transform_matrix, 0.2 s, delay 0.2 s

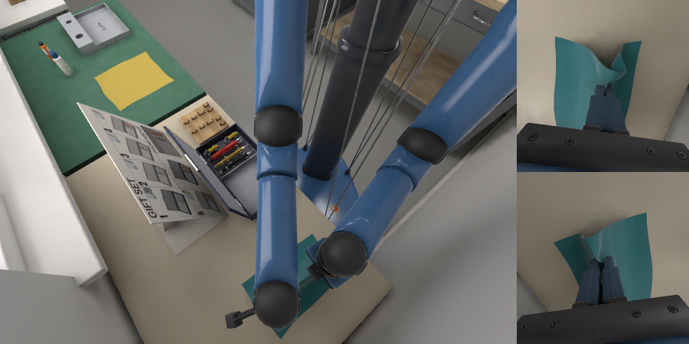R 610 -31 70, 1 0 -100, -60 -80 -1, 8. L 495 55 71, 0 0 -100, 60 80 1, 2. Base. Camera 607 -51 754, -41 -19 -89, -36 93 -3
right matrix: 0.801 -0.599 0.005 0.610 -0.599 -0.801 0.004 -0.031 0.002 -0.007 -1.000 0.070; gripper: 0.008
left matrix: -0.798 0.602 0.003 0.495 0.602 0.798 0.004 0.055 0.000 0.006 -1.000 0.071; gripper: 0.002
base: 0.000 0.000 0.000

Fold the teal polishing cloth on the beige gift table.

right matrix: 0.695 -0.719 0.026 0.644 -0.719 -0.694 0.024 -0.011 0.001 -0.036 -0.999 0.109; gripper: 0.007
left matrix: -0.692 0.722 0.026 0.543 0.722 0.691 0.027 0.092 0.002 0.037 -0.999 0.111; gripper: 0.000
